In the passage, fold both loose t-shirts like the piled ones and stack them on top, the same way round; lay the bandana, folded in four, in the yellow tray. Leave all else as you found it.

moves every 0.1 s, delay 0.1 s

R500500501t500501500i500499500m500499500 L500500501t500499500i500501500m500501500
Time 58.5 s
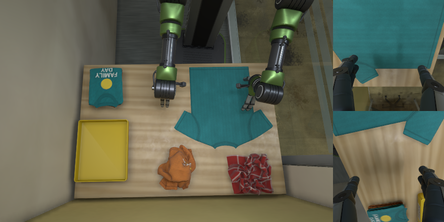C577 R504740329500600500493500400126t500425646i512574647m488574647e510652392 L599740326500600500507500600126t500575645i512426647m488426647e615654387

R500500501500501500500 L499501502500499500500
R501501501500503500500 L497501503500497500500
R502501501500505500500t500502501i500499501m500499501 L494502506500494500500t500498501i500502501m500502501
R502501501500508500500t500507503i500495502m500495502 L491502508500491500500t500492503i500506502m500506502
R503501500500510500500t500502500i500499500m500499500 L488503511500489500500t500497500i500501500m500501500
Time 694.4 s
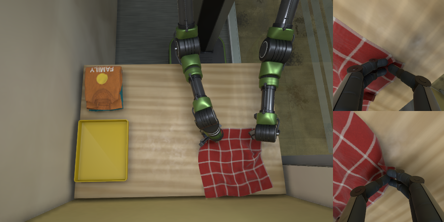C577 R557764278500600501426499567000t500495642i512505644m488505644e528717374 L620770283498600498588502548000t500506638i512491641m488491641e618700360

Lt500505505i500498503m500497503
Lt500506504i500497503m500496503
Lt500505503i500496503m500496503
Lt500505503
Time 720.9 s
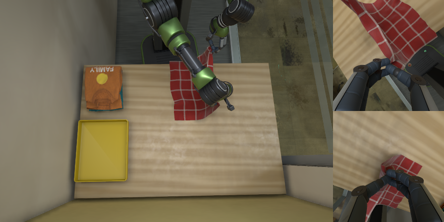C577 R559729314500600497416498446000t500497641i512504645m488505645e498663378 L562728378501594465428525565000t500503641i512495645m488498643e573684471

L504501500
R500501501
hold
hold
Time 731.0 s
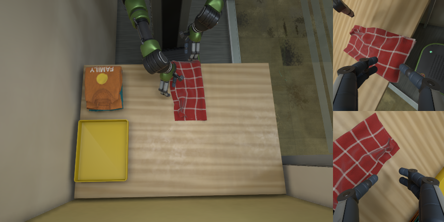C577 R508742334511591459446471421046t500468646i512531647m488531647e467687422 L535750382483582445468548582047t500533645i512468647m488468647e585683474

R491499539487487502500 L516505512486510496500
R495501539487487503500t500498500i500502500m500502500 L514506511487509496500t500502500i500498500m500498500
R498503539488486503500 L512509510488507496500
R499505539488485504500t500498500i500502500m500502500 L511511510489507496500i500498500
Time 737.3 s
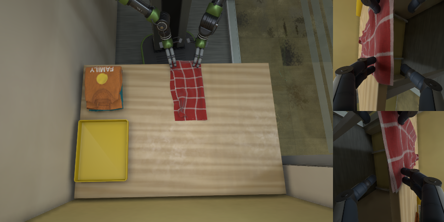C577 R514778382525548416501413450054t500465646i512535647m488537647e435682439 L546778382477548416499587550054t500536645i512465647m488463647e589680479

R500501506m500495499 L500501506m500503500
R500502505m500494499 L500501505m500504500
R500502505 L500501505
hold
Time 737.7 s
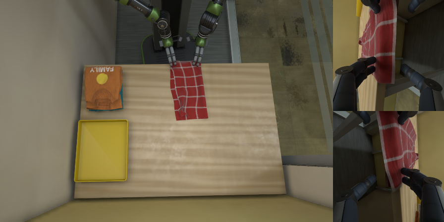C577 R514778384525548416501413450054t500465646i512535647m488537647e434682437 L546777384477548416499587550054t500536645i512465647m488464647e590680480

Rm500494499 L500502502m500504499
Rm500493499
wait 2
Rm500493499 Lm500505499
Rm500492499 L500501501
R499501500t500498500i500501500m500493499 Lt500501500i500499500m500504499
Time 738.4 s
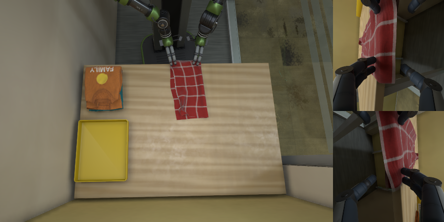C577 R514778384525548416501413450054t500465646i512535647m488537646e434682437 L546777385477548416499587550054t500536645i512465647m488464646e591680480

R499500500 L500500500
R499498498t500497500i500503500m500495500 L500498498t500503500i500497500m500501500
R499496496501500499500m500496500 L500496496
R500495494t500497500i500504500m500499500 L499495493t500504500i500496500m500498500
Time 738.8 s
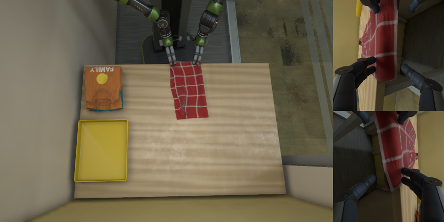C577 R514777384525548416501413450055t500462646i512536647m488534646e434682438 L546777385477549416499587550055t500537645i512464647m488465646e591679480

R500496492m500502500 L499495491500500500500m500496500
R500497490t500497500i500503500m500507500 L500497489t500503500i500497500m500494500
R500498487m500507500 L501498487
R500499486m500506500 L501499486i500498500
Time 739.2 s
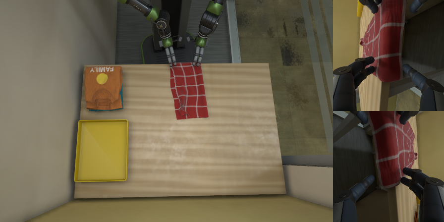C577 R514775382526549417500414450060t500460646i512539647m488535646e434682440 L546775382477549416499586550062t500540645i512461647m488462646e589680480

R500500488i500501500 L500500489t500501500
R500498493t500503500i500498500m500498500 L499499493t500497500i500502500m500502500
R500496499t500506499i500495500m500494500 L500496498t500494500i500505500m500505500
R500494502t500502500i500499500m500499500 L500494502t500498500i500501500m500501500
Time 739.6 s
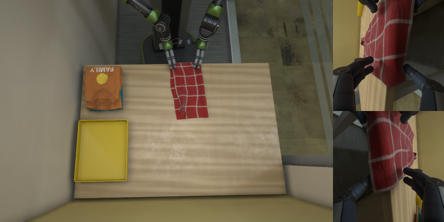C577 R514775377526549417500414450064t500459646i512540647m488540646e435682443 L546775378477549416499587550064t500541645i512460647m488460646e587681479

R500494504t500508499i500493500m500493500 L500493504t500491499i500507499m500507500
R500494504t500502500i500497500m500497500 L500494504t500498500i500503500m500503500
R500495503t500506500i500495500m500495500 L500495503t500495500i500504500m500504500
R500496502t500511498i500491499m500491499 L500496502t500493499i500505500m500505500
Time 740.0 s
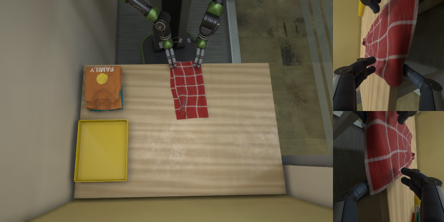C577 R514772378526549417500414450052t500466645i512535647m488534646e434681443 L546772379477549416499586550052t500535645i512465646m488465646e588680481

R500497502t500515497i500489498m500489498 L500497502t500494499i500504500m500504500
R500497503t500509498i500493499m500493499 L499497502t500494500i500504500m500504500
R501497502t500497501i500502501m500503501 L499497502t500495500i500504500m500504500
R500497502t500497502i500503502m500503502 L500497502t500495500i500504500m500504500
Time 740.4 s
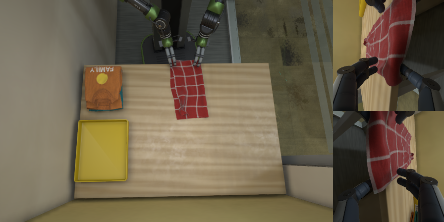C577 R513771379526549417500414449034t500473644i512525645m488525645e432681442 L546770380477549416499586550043t500530645i512469646m488469646e589679482

R500498502i500502501 L500497502t500495499i500504499m500504499
R500498502t500501500i500499500m500499500 L500498501t500495499i500504499m500504499
R500498502t500508498i500494498m500494498 L500498501t500496499
R500498501t500501500i500499500m500499500 L500498502t500497500i500503500m500503500
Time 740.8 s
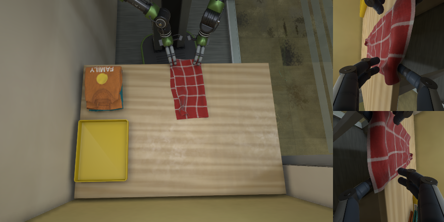C577 R514769380526549417500414450040t500471646i512528647m488528647e431680442 L546769381477549416499586550034t500525644i512474646m488474646e590679483

R500498501t500507498i500494499m500494499 L500498502t500497500
R500498501t500501501i500498501m500498501 L500499502t500497500i500502500m500502500
R500498502t500504500i500497500m500497500 L500499502t500496499i500503500m500503500
R500498502t500509497i500493498m500493498 L500499502t500496499i500504500m500504500
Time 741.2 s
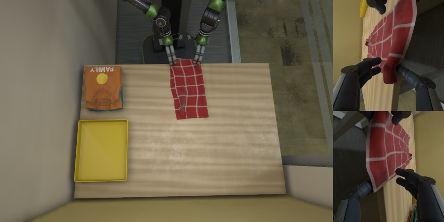C577 R514768381526549417500414450029t500477644i512523646m488523646e430680442 L546768381477549416499587550028t500522644i512477646m488477646e590678483

R500499502t500500501i500499500m500499500 L500499502t500500501i500503501m500503501
R500499502t500504499i500495499m500495499 L500499502t500500502i500503501m500503501
Rt500499502i500500501m500500501 L500499501t500502501i500499500m500499500
R500500501t500503499i500498500m500498500 L500499501t500494499i500505499m500505499
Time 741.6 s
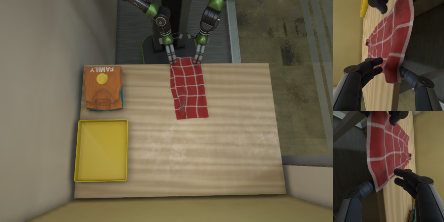C577 R514767381526549417500414450022t500480644i512520646m488520646e430680441 L546767382477549416499586550023t500520645i512480646m488480646e591678484

Rt500511496i500491498m500491498 Lt500499500i500502500m500502500
Rt500501500i500499500m500499500 Lt500495498i500504499m500504499
Rt500506499i500495499m500495499 Lt500502501i500500501m500500501
Rt500495503i500503502m500503502 Lt500498500i500501500m500501500
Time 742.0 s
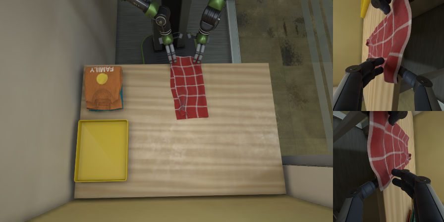C577 R514767381526549417500414450010t500487642i512514645m488514645e429680441 L546767382477549416499587550017t500517644i512483646m488483646e592678484

R500500501t500499501i500499501m500499501 Lt500495499i500504499m500504499
Rt500495502i500503501m500503501 Lt500490496i500508497m500507497
Lt500493497i500506498m500506498
Lt500498500i500502500m500502500
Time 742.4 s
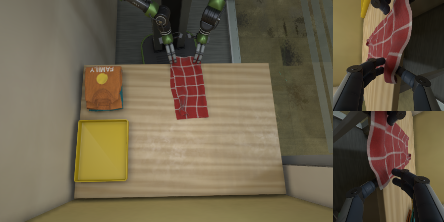C577 R514767382526549417500414450015t500484645i512516646m488516646e429680441 L546767382477549416499587550005t500510642i512488644m488488644e592678484

Lt500502502i500498501m500499501
Lt500503502m500498501
Li500498501m500498501
Lt500502501m500498501
Lt500506502i500496502m500496502
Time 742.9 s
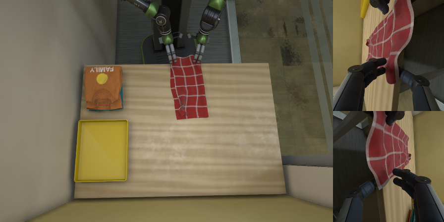C577 R514767382526549417500414450018t500482645i512517646m488517646e429680441 L546767382477549416499587550008t500512644i512487645m488487645e592678484

Rt500502500i500499500m500499500
Rt500505498i500496499m500497499
Rt500501500i500499500m500499500 L500501501t500501500i500501500m500501500
R500502500t500505498i500496499m500496499 Lt500499500i500501500m500501500
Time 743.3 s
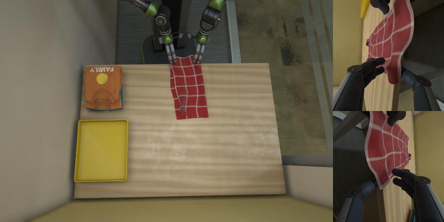C577 R514767382526549417500414450013t500485645i512515646m488516646e429680441 L546767382477549416499587550016t500517646i512484647m488484647e592678484

R500502501499501500500t500499500i500501500m500501500 Lt500498499i500502499m500502499
R501502501t500505498i500496499m500496499 Lt500493497i500505498m500505498
Rt500500502i500499501m500499501 L500501501499500500500t500499500i500501500m500501500
R501502501t500502500i500498500m500498500 Lt500494498i500505499m500505499
